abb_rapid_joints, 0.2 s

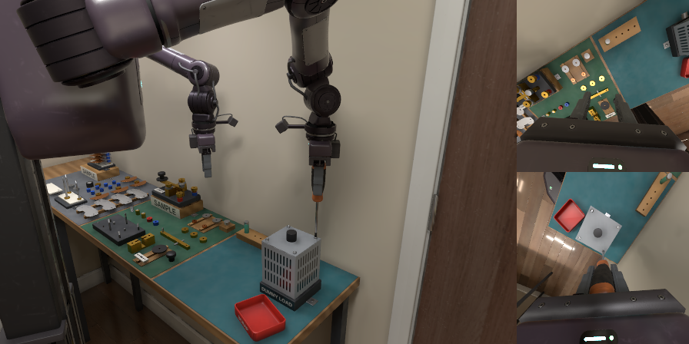R joints 107 0 -128 79 -54 23 17, 512 8 296, 0 0 -100, 44 90 0, 29. L joints 96 84 -122 125 -68 -14 -57, 313 341 248, 0 0 -100, -9 -100 0, 44. Torso joints 945. Base. Camera 116 -721 647, 30 88 -36, 94 -33 -1
T_ROB_R: MoveAbsJ [106.5,-0.1,-128.2,79.3,-54.4,22.8,17.5], vmax, fine, tool0;
T_ROB_R: g_MoveTo 28.9;
T_ROB_L: MoveAbsJ [96.3,84.3,-122.3,125.3,-67.8,-14.3,-57.1], vmax, fine, tool0;
T_ROB_L: g_MoveTo 44.4;
Set_torso [944.8];
Set_base [0.0,0.0,0.0];

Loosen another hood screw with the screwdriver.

T_ROB_R: MoveAbsJ [106.9,-0.5,-129.1,79.2,-53.6,23.5,-8.6], vmax, fine, tool0;
T_ROB_R: g_MoveTo 0.3;
T_ROB_L: MoveAbsJ [96.4,84.3,-122.2,125.4,-68.1,-14.1,-56.9], vmax, fine, tool0;
Set_torso [943.7];
